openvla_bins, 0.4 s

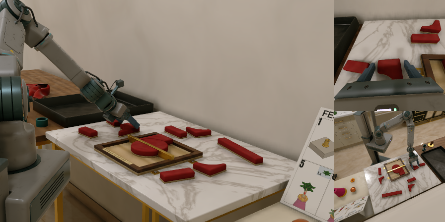R -147 44 1618, 49 52 70, 72 21 -66, 82. Base. Camera 515, 4 -96 -27

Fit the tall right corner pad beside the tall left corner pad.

128 129 129 128 128 128 148 128 128 128
